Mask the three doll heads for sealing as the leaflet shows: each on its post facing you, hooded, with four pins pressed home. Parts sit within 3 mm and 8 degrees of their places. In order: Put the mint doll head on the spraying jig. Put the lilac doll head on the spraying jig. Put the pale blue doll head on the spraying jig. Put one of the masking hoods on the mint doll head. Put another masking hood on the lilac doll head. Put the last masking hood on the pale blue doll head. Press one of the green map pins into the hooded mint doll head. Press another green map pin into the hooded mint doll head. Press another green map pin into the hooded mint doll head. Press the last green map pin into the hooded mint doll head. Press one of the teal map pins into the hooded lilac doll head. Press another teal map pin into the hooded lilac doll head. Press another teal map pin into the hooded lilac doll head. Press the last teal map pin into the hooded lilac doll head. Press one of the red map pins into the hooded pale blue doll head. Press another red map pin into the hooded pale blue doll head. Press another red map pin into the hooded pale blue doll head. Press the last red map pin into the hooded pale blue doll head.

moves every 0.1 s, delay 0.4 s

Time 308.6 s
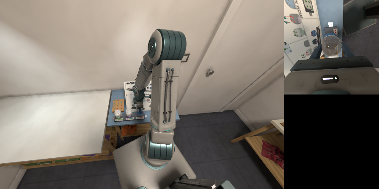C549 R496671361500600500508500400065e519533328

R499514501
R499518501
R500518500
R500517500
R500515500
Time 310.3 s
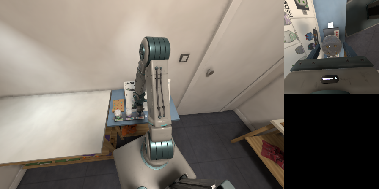C549 R496684361500600500508500400078e512541339

R488474502500510500500
R480478505500515500500
R477486507500518500500
R476492508499519500500
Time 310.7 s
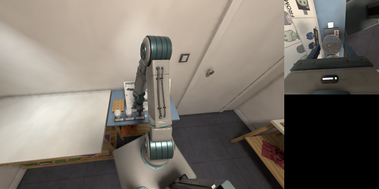C549 R496679361500600500508500400078e515538334

R476495509499519500500
R477497509500519500460
R477499510500518500460
R477500510500518500460
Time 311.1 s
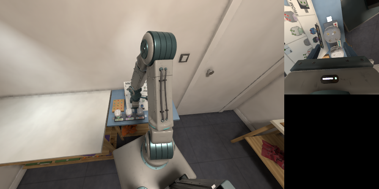C549 R487671364500600500484500401078e511535330

R477500511500519500482
R477501511500519500500e486507506
R478503511500519500500
R478504512501519500500
